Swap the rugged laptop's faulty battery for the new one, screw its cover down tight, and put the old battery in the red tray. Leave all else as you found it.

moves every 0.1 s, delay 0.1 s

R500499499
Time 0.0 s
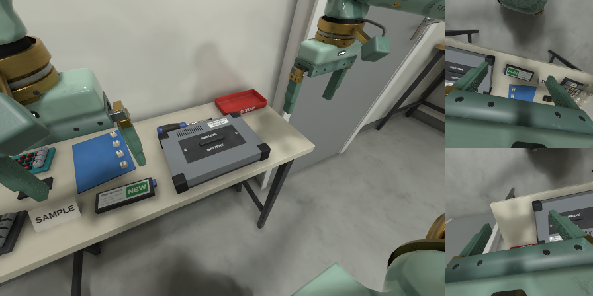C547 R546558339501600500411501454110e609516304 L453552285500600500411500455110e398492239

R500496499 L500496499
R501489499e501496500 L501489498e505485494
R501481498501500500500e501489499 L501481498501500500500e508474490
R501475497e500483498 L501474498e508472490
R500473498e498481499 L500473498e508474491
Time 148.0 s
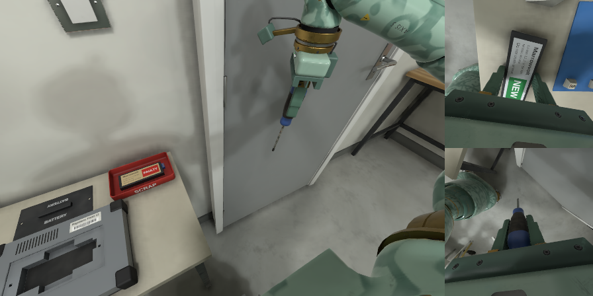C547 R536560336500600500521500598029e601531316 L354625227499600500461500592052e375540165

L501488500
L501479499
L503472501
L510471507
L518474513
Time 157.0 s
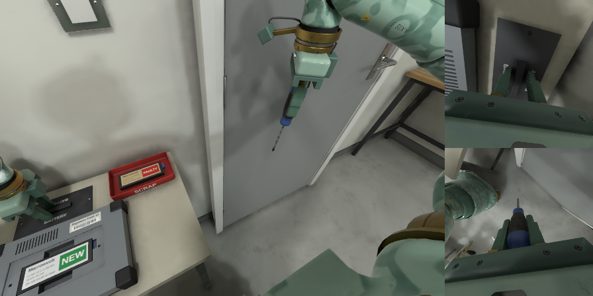C547 R536560336500600500521500598029e601531316 L375625301500600500455500589025e376557231

hold
hold
L500497500
L500493499
L500488499
L501482499
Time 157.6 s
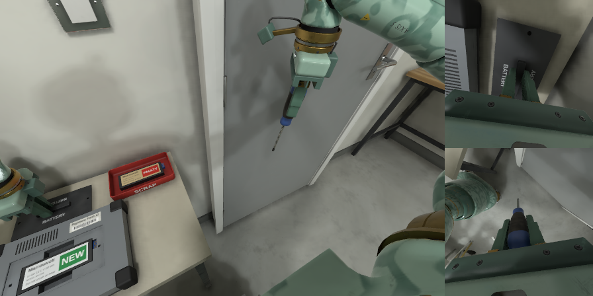C547 R536560336500600500521500598029e601531316 L374623301500600500455500589013e375556231

L501475500
L503473497
L507474491
L513479482
L521485473500501500500
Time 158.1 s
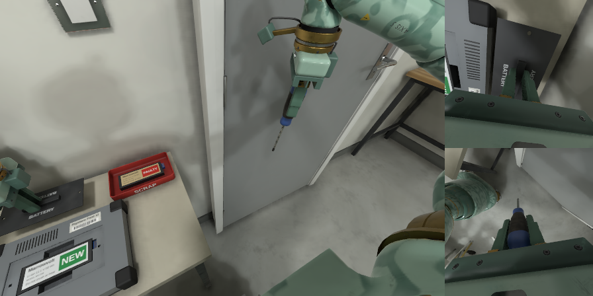C547 R536560336500600500521500598029e601531316 L377610299500600500455500589013e373550228

L528491466
L532496461499501499500
L533500459
L532502460499501499500
L530504463
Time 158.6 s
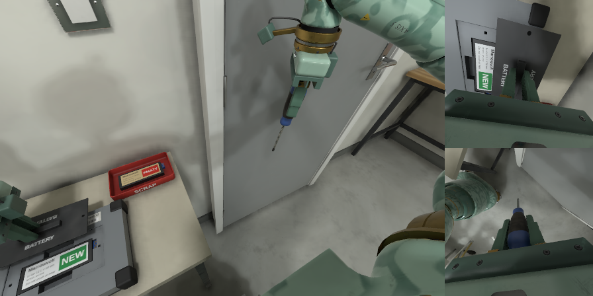C547 R536560336500600500521500598029e601531316 L393607280499600501456499590013e369547214

L526507468499501499500
L519508477
L511508487
L505506494
hold
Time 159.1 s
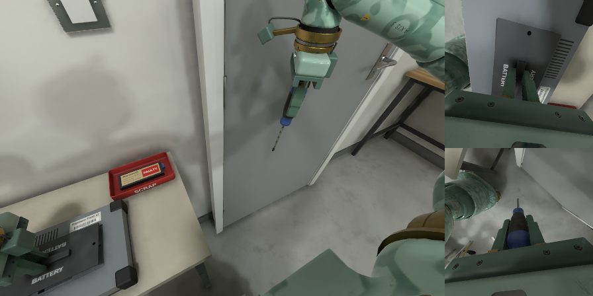C547 R536560336500600500521500598029e601531316 L403611267500600500457500590013e368548206

hold
hold
L500501500
L500503500
L500504500500499500500
L501504500500498500500
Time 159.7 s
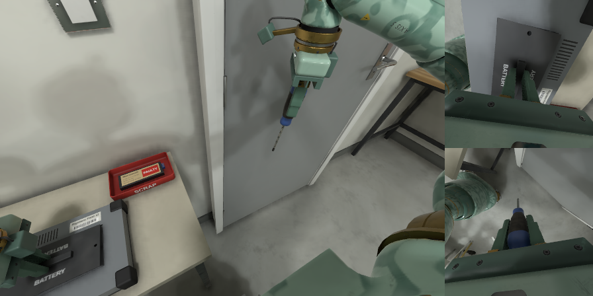C547 R536560336500600500521500598029e601531316 L403612267500600500457500590013e368548205

hold
L500500499
hold
hold
L500500500
L500500500500501500500
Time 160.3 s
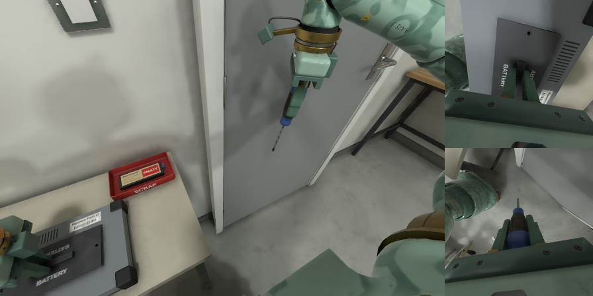C547 R536560336500600500521500598029e601531316 L403613267500600500456500590013e368549206

L500500500500500500500
hold
L501501499500499500500
hold
L500502500
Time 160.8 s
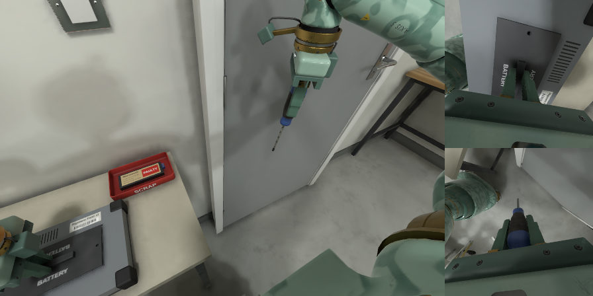C547 R536560336500600500521500598029e601531316 L403614267500600500455500589013e368549206

L500502500
L500502499
L500502499
L500503499
L500502500
